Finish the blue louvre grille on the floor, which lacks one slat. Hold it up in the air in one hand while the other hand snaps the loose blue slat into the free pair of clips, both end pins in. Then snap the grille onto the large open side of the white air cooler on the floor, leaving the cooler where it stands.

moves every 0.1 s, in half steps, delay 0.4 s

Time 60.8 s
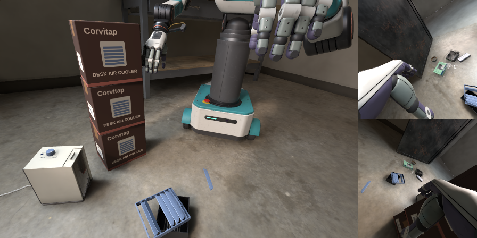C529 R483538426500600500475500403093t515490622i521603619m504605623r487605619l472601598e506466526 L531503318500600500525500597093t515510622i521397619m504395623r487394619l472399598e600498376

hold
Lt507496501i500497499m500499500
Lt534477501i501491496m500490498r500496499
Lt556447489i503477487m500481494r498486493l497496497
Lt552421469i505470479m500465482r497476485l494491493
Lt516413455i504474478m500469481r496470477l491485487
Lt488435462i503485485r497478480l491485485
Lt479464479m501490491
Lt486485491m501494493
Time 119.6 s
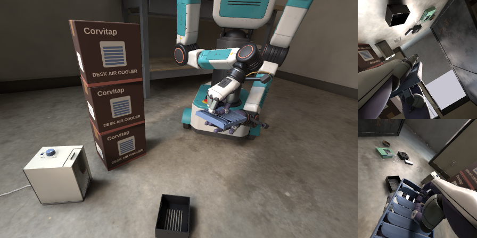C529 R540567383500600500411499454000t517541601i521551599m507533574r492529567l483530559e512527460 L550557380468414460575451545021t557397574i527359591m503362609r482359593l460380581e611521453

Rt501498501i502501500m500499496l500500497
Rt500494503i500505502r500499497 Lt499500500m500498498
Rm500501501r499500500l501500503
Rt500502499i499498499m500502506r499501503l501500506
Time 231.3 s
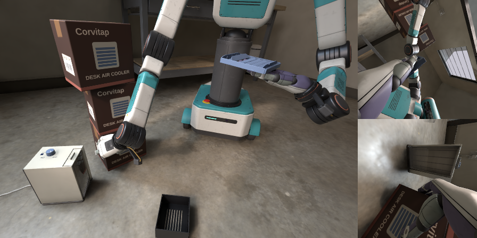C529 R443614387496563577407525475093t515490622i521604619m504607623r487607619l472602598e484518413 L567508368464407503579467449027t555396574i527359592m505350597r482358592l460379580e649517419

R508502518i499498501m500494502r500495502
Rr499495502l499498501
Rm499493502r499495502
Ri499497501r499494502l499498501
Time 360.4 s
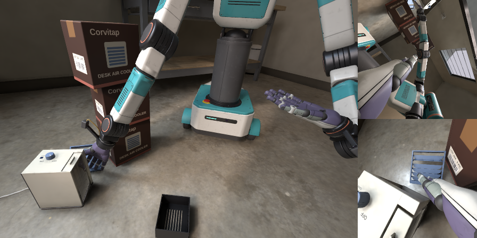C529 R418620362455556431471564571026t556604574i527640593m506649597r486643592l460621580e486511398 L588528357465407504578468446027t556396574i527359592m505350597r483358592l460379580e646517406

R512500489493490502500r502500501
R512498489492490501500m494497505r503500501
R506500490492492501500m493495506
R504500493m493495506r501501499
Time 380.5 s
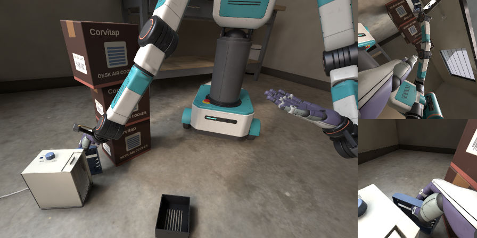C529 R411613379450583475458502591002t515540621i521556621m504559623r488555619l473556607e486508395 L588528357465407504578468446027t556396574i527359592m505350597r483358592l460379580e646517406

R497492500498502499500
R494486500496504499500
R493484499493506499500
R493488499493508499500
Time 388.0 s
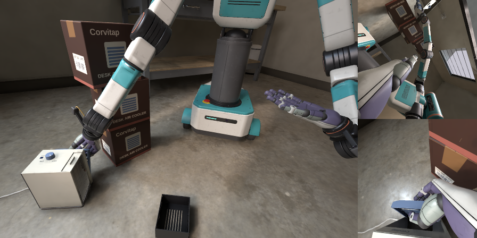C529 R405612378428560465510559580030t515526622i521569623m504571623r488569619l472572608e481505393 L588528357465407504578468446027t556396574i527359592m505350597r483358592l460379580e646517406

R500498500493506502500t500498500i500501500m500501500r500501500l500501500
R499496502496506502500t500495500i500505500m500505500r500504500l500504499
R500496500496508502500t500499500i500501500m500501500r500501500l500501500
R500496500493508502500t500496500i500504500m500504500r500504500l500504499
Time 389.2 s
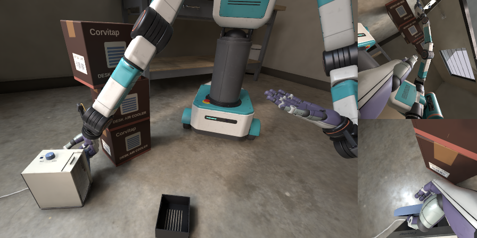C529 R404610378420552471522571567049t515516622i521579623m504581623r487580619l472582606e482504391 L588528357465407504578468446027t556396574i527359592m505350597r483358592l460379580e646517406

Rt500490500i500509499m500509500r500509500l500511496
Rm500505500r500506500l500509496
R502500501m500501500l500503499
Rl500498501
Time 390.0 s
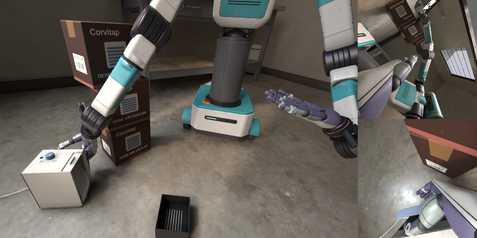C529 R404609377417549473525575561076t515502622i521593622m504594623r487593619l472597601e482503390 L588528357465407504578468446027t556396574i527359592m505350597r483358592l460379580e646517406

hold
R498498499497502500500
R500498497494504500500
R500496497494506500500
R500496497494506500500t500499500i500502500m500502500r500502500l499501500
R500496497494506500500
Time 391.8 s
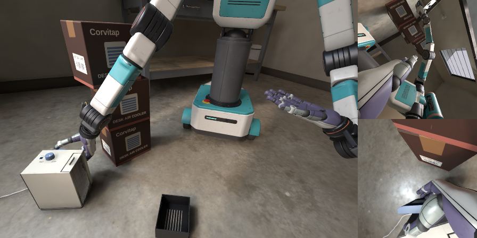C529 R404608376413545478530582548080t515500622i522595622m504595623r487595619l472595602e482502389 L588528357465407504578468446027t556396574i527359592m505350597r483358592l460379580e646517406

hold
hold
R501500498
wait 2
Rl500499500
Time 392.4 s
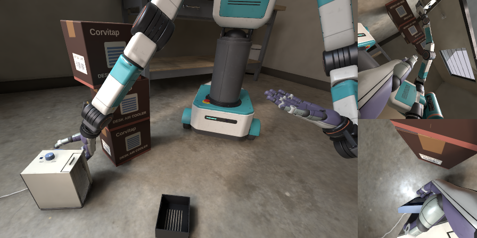C529 R404608375413543476529585545080t515500622i522595622m504595623r487595619l472595602e483501388 L588528357465407504578468446027t556396574i527359592m505350597r483358592l460379580e646517406

hold
Rr500499500l500501500
R502500501502496501500t500507500i499497501m500499500l499509496
R502500501502492501500t501513500i499493501m500497500r500497500
R502500501502492501500t501521499i499489502m500494500l500501500
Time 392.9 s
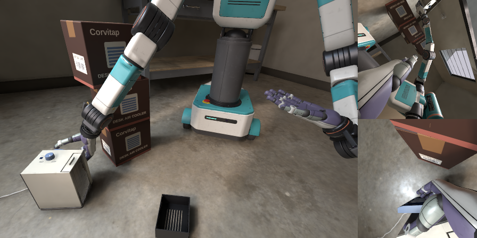C529 R404608375413543476529584545080t515500622i522595622m504595623r487595619l472594602e483502388 L588528357465407504578468446027t556396574i527359592m505350597r483358592l460379580e646517406

R502500501502492504500i500491501m500494500r500495500l500499500
R505502504503492508500t499494500i500501500m500499500r500498500
R507500504502492513500t499490501i500502500m500498500r500495500l500498501
R510500504502492513500t499490500i500501500m500499500l500495502
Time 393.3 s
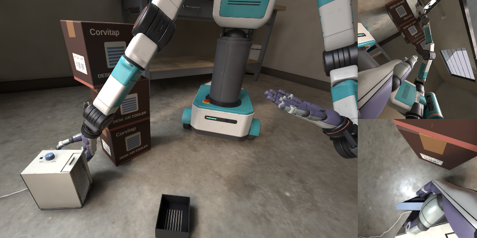C529 R404608375414542473526584547063t516512622i521588623m504592623r487593619l472601598e484502388 L588528357465407504578468446027t556396574i527359592m505350597r483358592l460379580e646517406

R506500502501492511500t500503499i500496500m500497499r500495500l500493503
R500502503503492508500t500499500i500499500m500498500r500498500l500501500
R499502504506494508500t500502500i500498500m500495500r500496500l500501500
R496502505506494508500i500498500m500495500l500500501
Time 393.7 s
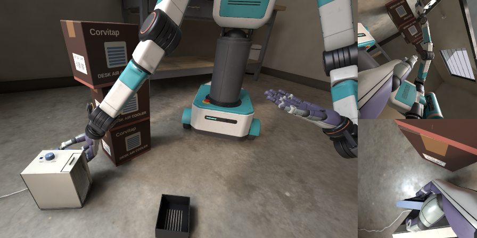C529 R405608375413537468518585550063t515510623i521587623m504589623r487589619l472599600e488505389 L588528357465407504578468446027t556396574i527359592m505350597r483358592l460379580e646517406

R497504503508492507500i500497500m500495500r500496500l500496502
R499502504509492505500t500502500l500493503
R502502504509492502500i500498500m500496500r500496500l500492503
R500504503509494502500i500498500l500491503
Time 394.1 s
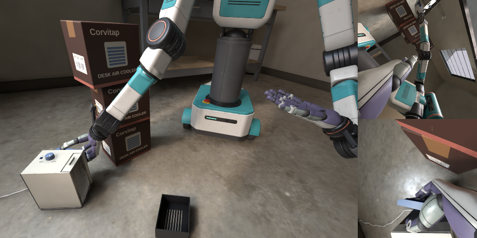C529 R405609376412532465509584554058t515511622i521584623m504584623r487584619l472596601e493510394 L588528357465407504578468446027t556396574i527359592m505350597r483358592l460379580e646517406

R502504504507494501500t500502500i500498500m500496500r500496500l500490503
R506504502505496497500t500502500i500498500m500498500
R508504499502500494500t500503500l500498501
R507506501501500493500t500503500i500498500l500498500
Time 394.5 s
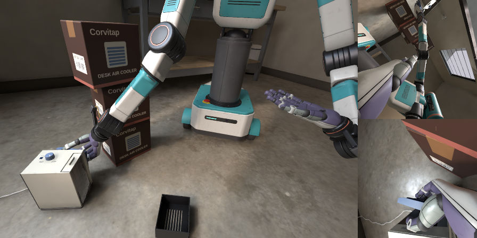C529 R405609377413532462504581559053t515513622i521581623m504580623r487581619l472589604e493512397 L588528357465407504578468446027t556396574i527359592m505350597r483358592l460379580e646517406

R506504502501500493500i501500500m500498500
R504502501t501510498i500496499m500496499
Rt500501500i500501500m501500500l500501500
Ri500499500m500501500l501498501
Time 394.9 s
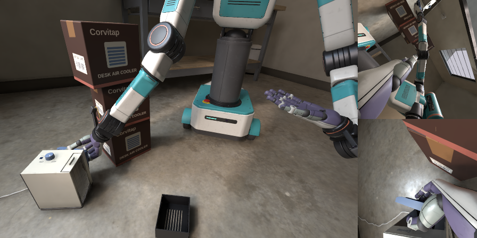C529 R407611377415536461505578562048t515516622i520579623m504578623r487578619l472581607e493512396 L588528357465407504578468446027t556396574i527359592m505350597r483358592l460379580e646517406

R500498500i500501500
Rl500499500
Rm500501500l499501500
hold
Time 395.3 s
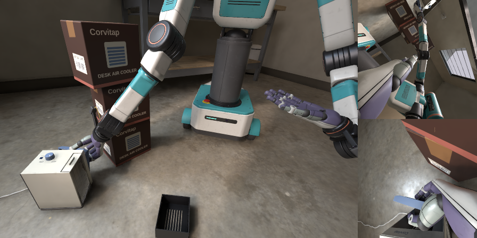C529 R407611377416538461506578562041t515521622i521578623m504576622r487578619l472580607e492511396 L588528357465407504578468446027t556396574i527359592m505350597r483358592l460379580e646517406

Rt500502500i500498500m500499500r500498500l500499500
R500498503504498495500t500504499m500499500
R503500503508496491500t501510498i500495500m500498500r500495500l500496501
R503500503513496488500t500502500i500498500m500498500r500498500
R503500503516496485500t500502500i500496500m500496500r500495500l500496501
R503498503516496485500t499500501i500496500m500496500l500497500
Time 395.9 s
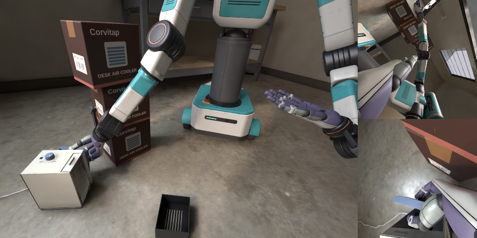C529 R407611377416538461506578562044t515518622i521577623m504577623r487578619l472579607e492511395 L588528357465407504578468446027t556396574i527359592m505350597r483358592l460379580e646517406

R505498504519496485500t500503500m500496500r500495500l500496500
R506498505520496483500i500496500m500496500r500496500l500496500
R505498504519494482500t500504500i500496500m500496500r500496500l500496500
R503498503517494483500i500496500m500496500r500497500l500497500
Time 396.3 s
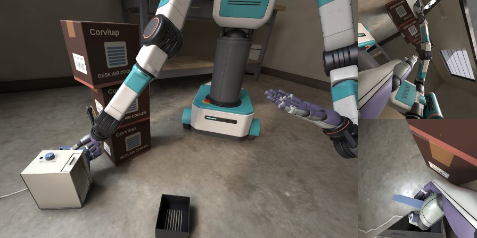C529 R408612378421548463511571569036t515523621i521574623m504575623r488574619l472575608e489507391 L588528357465407504578468446027t556396574i527359592m505350597r483358592l460379580e646517406

R502500504517496483500t500503500i500496500m500496500r500496500l500496500e483498504
R503500503517496483500t500504500i500496500m500496500
R505500504516496485500t500502500i500499500m500501500r500496500l500496500
R503498503512496489500t500509497i500495499m500498499
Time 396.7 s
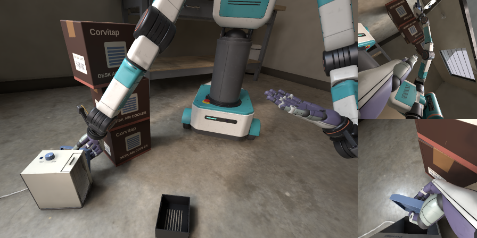C529 R410612379429563468516559579028t515526622i521568623m504569623r488568619l473570608e483503389 L588528357465407504578468446027t556396574i527359592m505350597r483358592l460379580e646517406

R502500504509498492500t500501500i500497499m500498500e491510519
R502500501t500502501i500498500m500496501
R502500501501498498500m500497501
Rt500505499i500499500m500499500
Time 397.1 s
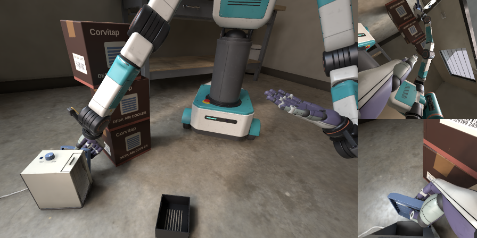C529 R411613380439575475520546587020t515530622i521564623m504565623r488564619l473566608e479502390 L588528357465407504578468446027t556396574i527359592m505350597r483358592l460379580e646518406

R500498497500500500500t500501500i500501500m500498500r500499500
Rt500502500i500498500m500497500r500497500l500497500
Rt500505499m500498500
Rt500500501i500501500r500499500l500499500
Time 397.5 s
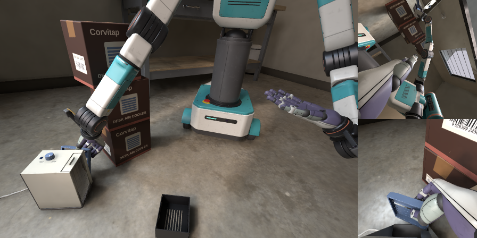C529 R411613381442578477520541589014t515533622i521562623m504563623r488562619l473564608e478504393 L588528357465407504578468446027t556396574i527359592m505350597r483358592l460379580e646518406

Rt500500501i500499500m500499500l500499500
Rt500504499i500497500m500496499r500497500l500497500
Rt501512495i500493498m500495498r500494500l500494500
Rt502519491i500490497m500493497
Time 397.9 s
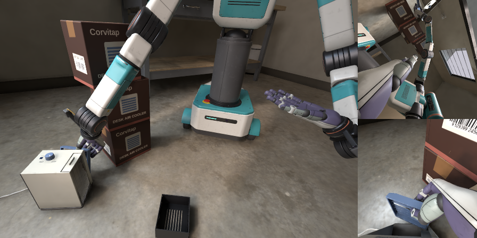C529 R411613380442578477520541589009t515536622i521561622m504560623r488560619l473562608e478504393 L588528357465407504578468446027t556396574i527359592m505350597r483358592l460379580e646518406

Rt502519491i500490497m500492496r500497500
Rt502514494i500494498
Rm501492497r500496499
R502500501t502514494
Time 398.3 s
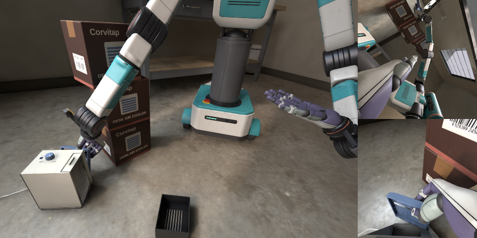C529 R411613380442578477520541589006t515539621i521558622m504560623r488557620l473559608e478504393 L588528357465407504578468446027t556396574i527359592m505350597r483358592l460379580e646518406

Rr500497499
Rt502517492i499494498m500492496r501499499
hold
Rr501498499
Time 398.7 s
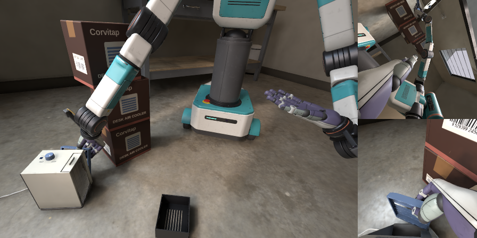C529 R411613380442578477520541589002t515540621i521555621m504559623r487554620l473556607e478504393 L588528357465407504578468446027t556396574i527359592m505350597r483358592l460379580e646518406

Rt502516493r500497499
hold
R501498498500498503500
R503496500500496506500
R504494498500494506500
R504494498502494507500
R504496498502496507500
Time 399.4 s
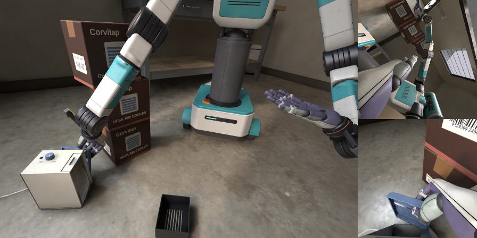C529 R411613381442578477520541589002t515541620i521555621m503559623r487554619l473556607e478504393 L588528357465407504578468446027t556396574i527359592m505350597r483358592l460379580e646518406

R501496498502494507500
R500496494503490505500
R498496496503490503500
R497498497503492500500
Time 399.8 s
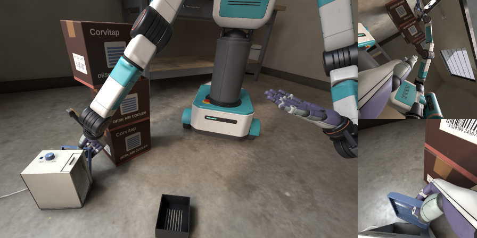C529 R412612380439575476515541590002t515541620i521555621m503559623r487554619l473556607e482504390 L588528357465407504578468446027t556396574i527359592m505350597r483358592l460379580e646518406

R497498497503492500500t501515493m501491496
R498498499502494501500
hold
hold
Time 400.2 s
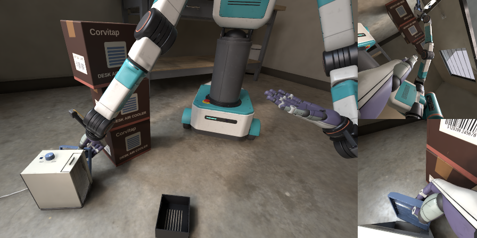C529 R412612379438573473508539592002t515541620i521555621m503559622r487553619l473556607e485504390 L588528357465407504578468446027t556396574i527359592m505350597r483358592l460379580e646518406

hold
hold
R500500497499496502500
R500500497500494503500
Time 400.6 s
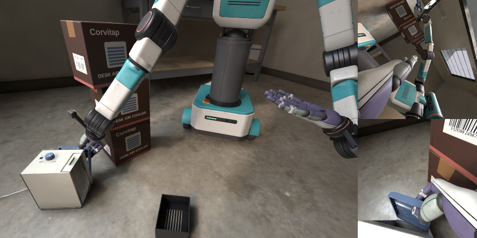C529 R411611379438574472504538592001t515541620i521555621m503559622r487553619l473556607e486504390 L588528357465407504578468446027t556396574i527359592m505350597r483358592l460379580e646518406

R501500498502492504500
R500500497500492506500
R498500496502490504500
R497500497502488501500t500514494r501498499
R495498496502488501500
R495498496502490501500
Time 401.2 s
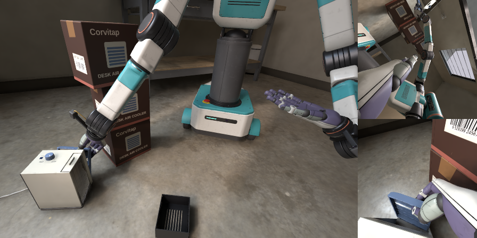C529 R411612378438572470499538593002t515541620i521555621m503559622r487553619l473556607e487505390 L588528357465407504578468446027t556396574i527359592m505350597r483358592l460379580e646518406

R495500496500490500500
R497502497500490500500
R497502497500492500500
hold
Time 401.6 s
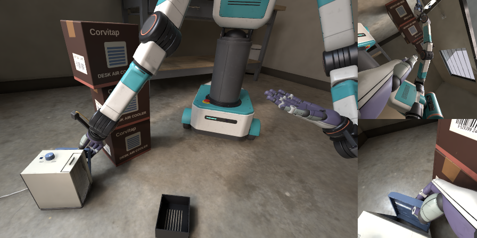C529 R411612377439571465491537593002t515540620i521555621m503559622r488553619l473556607e488506390 L588528357465407504578468446027t556396574i527359592m505350597r483358592l460379580e646518406

R498500499500498500500
R500502500
R500502500
R500502500
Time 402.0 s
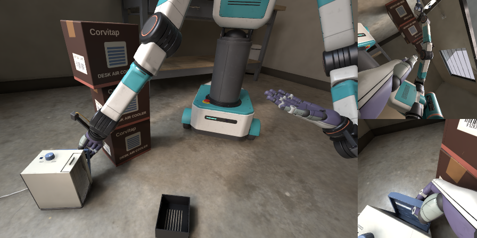C529 R410612376442572461484536592002t515540621i521555621m503558622r488553619l473556607e488507391 L588528357465407504578468446027t556396574i527359592m505350597r483358592l460379580e646518406

hold
hold
hold
Rt500507497i500497499m501495498
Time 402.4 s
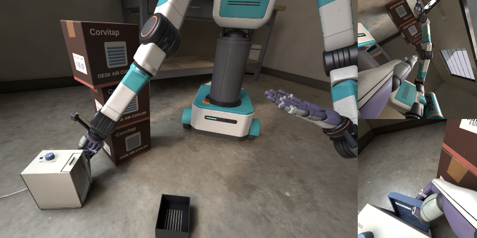C529 R410613376442572461483536592001t515540620i521555621m503558622r488553619l473556607e488507392 L588528357465407504578468446027t556396574i527359592m505350597r483358592l460379580e646518406

Rt499500500i499500500m500499500r500499500
R498500499496504499500t500499500i500501500m500501500r500501500l500501500
R496500499493510496500
R493502499490516496500i500502500r500501500
R493502499488518495500l500501500
R492502501488518495500t500500499i500503501m500501500r500501500l500501500
